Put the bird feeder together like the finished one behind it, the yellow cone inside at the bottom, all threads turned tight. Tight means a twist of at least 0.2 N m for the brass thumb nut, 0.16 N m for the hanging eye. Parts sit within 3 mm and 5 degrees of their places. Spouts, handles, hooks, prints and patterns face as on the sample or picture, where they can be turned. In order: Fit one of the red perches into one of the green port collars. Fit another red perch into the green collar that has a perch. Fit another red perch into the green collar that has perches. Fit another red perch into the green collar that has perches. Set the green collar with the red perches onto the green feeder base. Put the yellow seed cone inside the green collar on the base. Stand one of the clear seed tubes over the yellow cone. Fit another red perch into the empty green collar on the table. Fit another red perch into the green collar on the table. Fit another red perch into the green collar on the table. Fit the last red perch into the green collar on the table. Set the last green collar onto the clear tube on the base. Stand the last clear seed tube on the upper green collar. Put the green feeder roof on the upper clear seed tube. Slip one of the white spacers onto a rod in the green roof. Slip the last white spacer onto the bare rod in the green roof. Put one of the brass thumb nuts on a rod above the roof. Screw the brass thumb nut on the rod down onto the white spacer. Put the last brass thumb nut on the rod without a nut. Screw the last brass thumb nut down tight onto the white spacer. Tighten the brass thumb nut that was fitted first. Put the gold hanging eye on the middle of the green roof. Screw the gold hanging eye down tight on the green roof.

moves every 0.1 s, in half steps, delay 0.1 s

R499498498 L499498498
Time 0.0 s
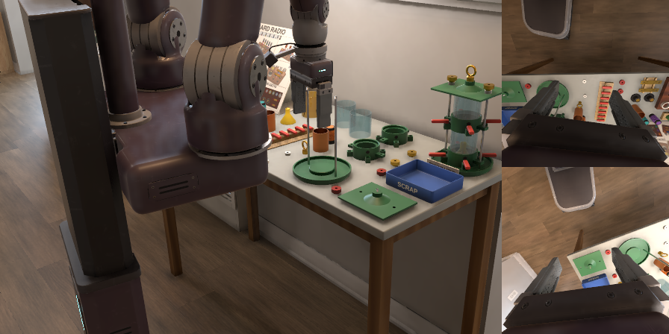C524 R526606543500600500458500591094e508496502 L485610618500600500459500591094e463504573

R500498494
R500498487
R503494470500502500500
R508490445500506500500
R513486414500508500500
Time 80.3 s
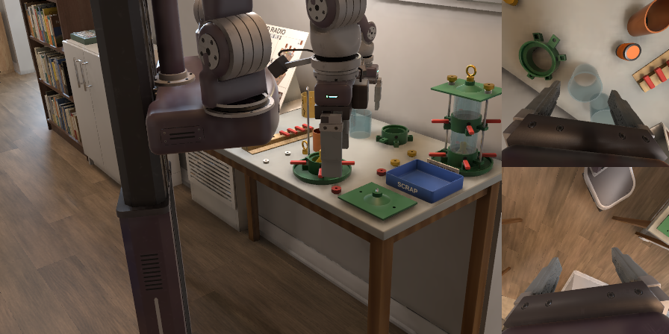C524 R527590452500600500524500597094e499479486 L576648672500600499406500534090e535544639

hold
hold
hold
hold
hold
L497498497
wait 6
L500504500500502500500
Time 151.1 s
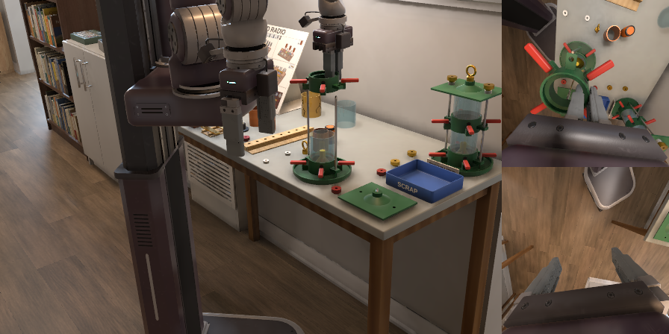C524 R495590474500600500549500587094e476484519 L546606611500600500581500559013e512488618

L495522504e524510497
L498520501e524510495
L498518501e522512495
L500516500
L498510501
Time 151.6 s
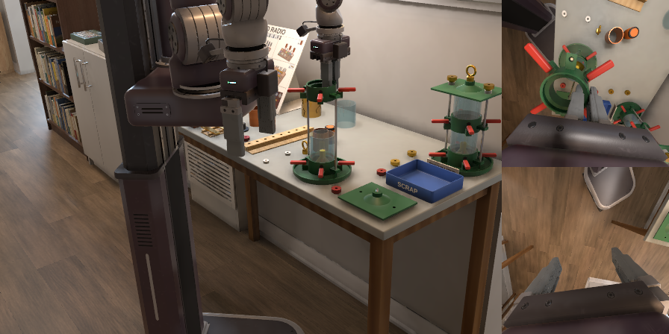C524 R495590474500600500549500587094e476484519 L545612611500600500581500559013e518490617

hold
hold
hold
L501504502
L501512502
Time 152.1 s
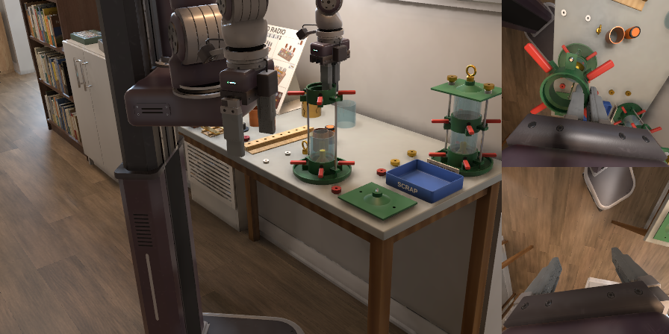C524 R495590474500600500549500587094e476484519 L545614612500600500581500559013e519491617

L500528500
L500544500
L500560500
L503566501
L501564502
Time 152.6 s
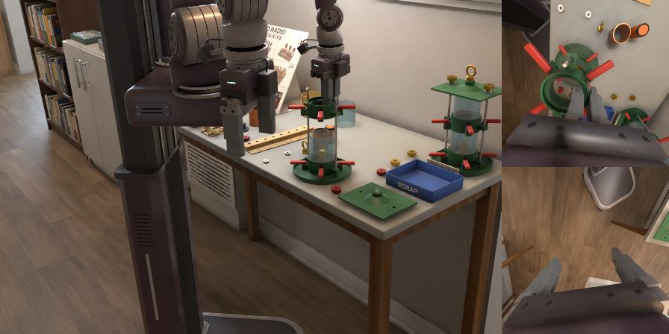C524 R495590474500600500549500587094e476484519 L545625612500600500581500559013e528498615

L500552500
L500534500500500500500
L500516500e504518499
L500504500e496508499
Re502500499
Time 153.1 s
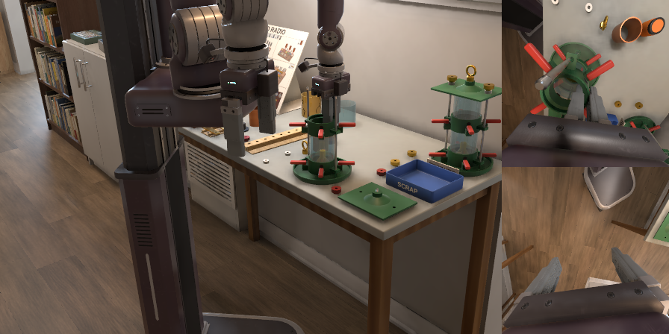C524 R495590474500600500549500587094e476484520 L545636612500600500581500559013e536509614

hold
hold
hold
hold
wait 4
L498502501
